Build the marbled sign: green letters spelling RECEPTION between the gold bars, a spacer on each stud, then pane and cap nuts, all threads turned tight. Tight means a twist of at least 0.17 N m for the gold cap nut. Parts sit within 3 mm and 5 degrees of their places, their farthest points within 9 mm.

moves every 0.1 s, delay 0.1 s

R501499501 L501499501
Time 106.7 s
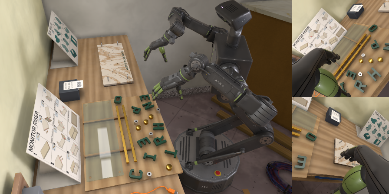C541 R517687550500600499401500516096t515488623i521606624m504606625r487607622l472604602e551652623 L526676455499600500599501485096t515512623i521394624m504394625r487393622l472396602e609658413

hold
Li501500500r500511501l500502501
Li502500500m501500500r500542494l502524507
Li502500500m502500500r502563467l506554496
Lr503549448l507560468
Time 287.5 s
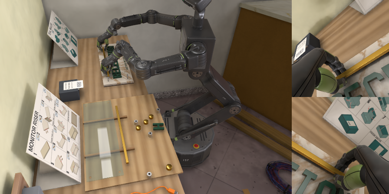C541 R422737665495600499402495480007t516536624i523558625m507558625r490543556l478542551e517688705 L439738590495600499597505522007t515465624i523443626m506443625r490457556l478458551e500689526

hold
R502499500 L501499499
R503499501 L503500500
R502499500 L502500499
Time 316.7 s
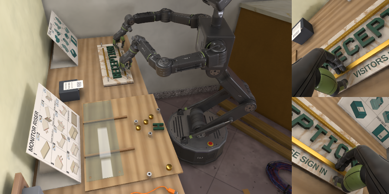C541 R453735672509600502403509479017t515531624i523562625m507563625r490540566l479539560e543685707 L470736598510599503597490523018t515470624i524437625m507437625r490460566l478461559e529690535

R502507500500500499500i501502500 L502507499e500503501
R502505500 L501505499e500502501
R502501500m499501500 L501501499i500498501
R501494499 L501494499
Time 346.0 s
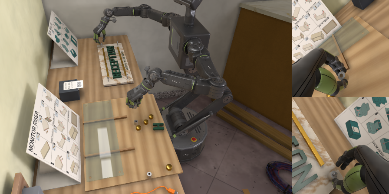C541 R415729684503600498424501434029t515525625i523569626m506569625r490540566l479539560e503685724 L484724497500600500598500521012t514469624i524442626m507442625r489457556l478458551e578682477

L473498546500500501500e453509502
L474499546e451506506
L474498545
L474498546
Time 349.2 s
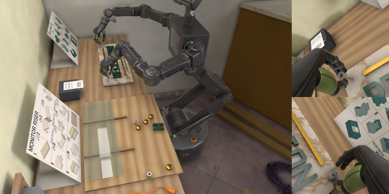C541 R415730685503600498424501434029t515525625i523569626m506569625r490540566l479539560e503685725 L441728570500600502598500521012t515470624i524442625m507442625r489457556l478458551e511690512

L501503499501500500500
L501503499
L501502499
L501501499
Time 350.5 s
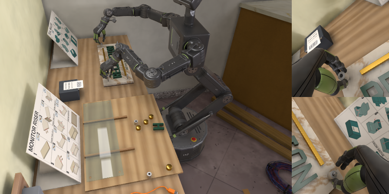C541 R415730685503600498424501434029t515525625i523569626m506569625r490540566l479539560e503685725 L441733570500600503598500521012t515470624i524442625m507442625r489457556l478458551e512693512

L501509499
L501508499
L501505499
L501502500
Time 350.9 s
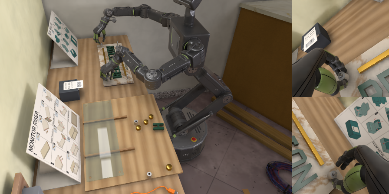C541 R415730685503600498424501434029t515525625i523569626m506569625r490540566l479539560e503685725 L441737570500600503598500521012t515469624i524442625m507442625r489457556l478458551e513695512

L501501500
hold
L501499499
hold
Lt501491498i498507498m500502500
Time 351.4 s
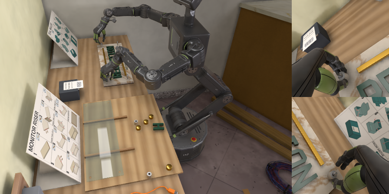C541 R415730685503600498424501434029t515525625i523569626m506569625r490540566l479539560e503685725 L441738570500600503598500521012t515469624i524442625m507442625r489457556l478458551e513695512

Lt500497499i499502499m500501500
Lt500501500i500499500m500499500
Lt500503500i500497500m500497500
Lt500505500i500495500m500495500
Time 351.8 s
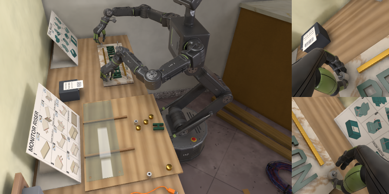C541 R415730685503600498424501434029t515525625i523569626m506569625r490540566l479539560e503685725 L441738570500600503598500521016t515472625i524440626m507440626r489457556l478458551e513695512

Lt500507500i500489500m500490500r500502504l501502502
Lt500503500i500492500m500492500r500501503l500501503
Li500496500m500496500r500502506l501502506
Lt501498500r500500504
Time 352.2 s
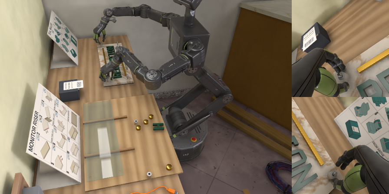C541 R415730685503600498424501434029t515525625i523569626m506569625r490540566l479539560e503685725 L441737570500600503598500521030t514476625i524431626m507431626r490459560l478460555e513695512

Lr500500504l500500503
Lr500500502l500500502
Lr500500502
hold
Lr500500501l501500501
Lr500501501
L501497499
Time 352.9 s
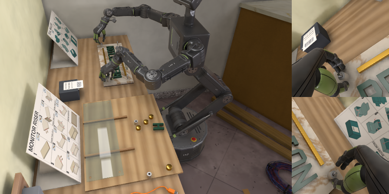C541 R415730685503600498424501434029t515525625i523569626m506569625r490540566l479539560e503685725 L441737570500600503598500521029t515475625i524431626m507432626r490459565l479461559e513695512

L501494499r500501501
L501488499
L502484500
L501484500e498489500
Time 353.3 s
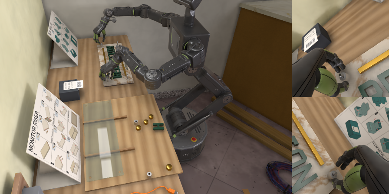C541 R415730685503600498424501434029t515525625i523569626m506569625r490540566l479539560e503685725 L441734570500600503598500521029t515475625i524431626m507432626r490460566l479461559e512694512

L501487500
L501492499
hold
hold
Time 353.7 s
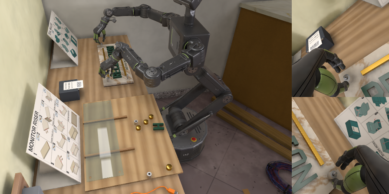C541 R415730685503600498424501434029t515525625i523569626m506569625r490540566l479539560e503685725 L441730570500600503598500521028t515475625i524431626m507432626r490460566l479461559e512691512

hold
R501495499t500498500i500502500m501502500 L501495499
R501491499 L501491499
R501487499 L501487499
R502484499 L502485500
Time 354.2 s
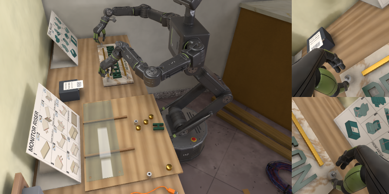C541 R415727685503600498424501434032t515523625i523571626m507570625r490540566l479539560e503684725 L441728570500600503598500521028t515475625i524431626m507432626r490460566l479461559e512689512

R502486499 L502486500
R501489500 L501489499
L501494499
hold
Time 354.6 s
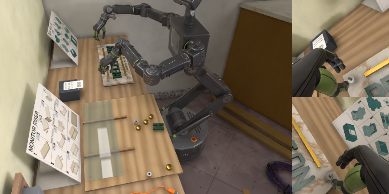C541 R415723685502600498424501434032t515523625i523571626m507570625r490540566l479539560e503683724 L441723570500600503598500521028t515475625i524431626m507432626r490460566l479461559e511688512

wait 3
R502498499
R502498498
hold
hold
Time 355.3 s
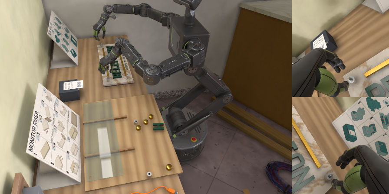C541 R416723684503600498425501434032t515523625i523571626m507570625r490540566l479539560e503683724 L441723570500600503598500521028t515475625i524431626m507432626r490460566l479461559e511688512

hold
B500501500
B499505500
B498512500
B497518500
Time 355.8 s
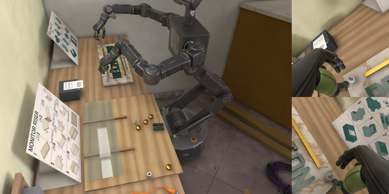C541 R416723684503600498424501434032t515523625i523571626m507570625r490540566l479539560e504683722 L441723569500600503598500521028t515475625i524431626m507432626r490460566l479461559e512688510

B497524500
B496530500
B495535499
B494540499
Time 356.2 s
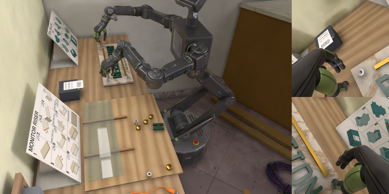C541 R420723672503600498424501434032t515523625i523571626m507570625r490540566l479539560e508683710 L446723558500600503598500521028t515475625i524431626m507432626r490460566l479461559e517688497

B494545500
B493550500
B492554500
B492558500
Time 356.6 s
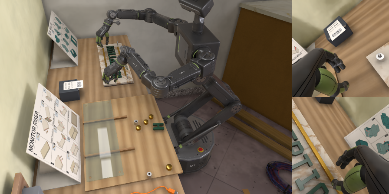C541 R427723653503600498424501435032t515523625i523571626m507570625r490540566l479539560e516683690 L453723539500600503598500520028t515475625i524431626m507432626r490460566l479461559e524688477

B491561500
B491563499
B490566499
B490569500
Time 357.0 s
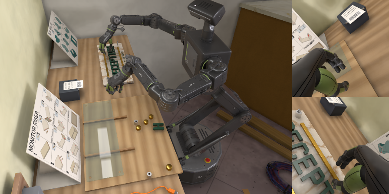C541 R437722627503600498424501435032t515523625i523571626m507570625r490540566l479539560e526683664 L462723513500600503598500520028t515475625i524431626m507432626r490460566l479461559e533688451

B490571500
B490572499
B490571499
B490572500
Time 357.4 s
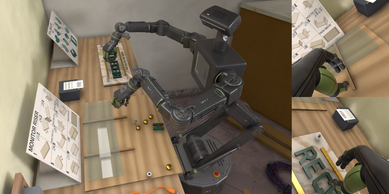C541 R448722598503600498424501435032t515523625i523571626m507570625r490540566l479539560e536683634 L473723483500600503598500520028t515475625i524431626m507432626r490460566l479461559e544688421

B490571500
B490570500
B490569499
B490568500
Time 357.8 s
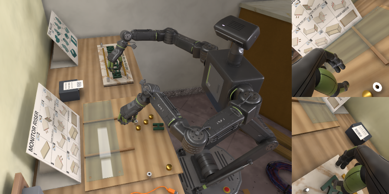C541 R459722569502600498424500435032t515523625i523571626m507570625r490540566l479539560e547683605 L484722455500600503598500520028t515475625i524431626m507432626r490460566l479461559e554688392

B491567499
B491563500
B492559500
B492554500
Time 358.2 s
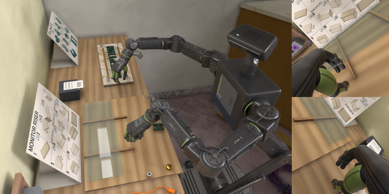C541 R468722540502600499424501435032t515523625i523571626m507571625r490540566l479539560e556683578 L493723426500600504598499520028t515475625i524431626m507432626r490460566l479461559e566688363

B492549499
L499501502 B493544499
B495540499
B495535500
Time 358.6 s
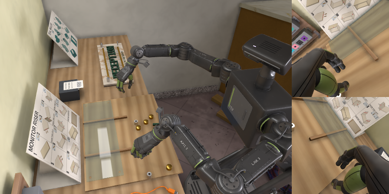C541 R476722522503600498424501435032t515523625i523571626m507571625r490540566l479539560e564683559 L500722407500600503598500520028t515475625i524431626m507432626r490460566l479461559e572688344

B495530500
B496525500
R502500501 B498519500
B499512500
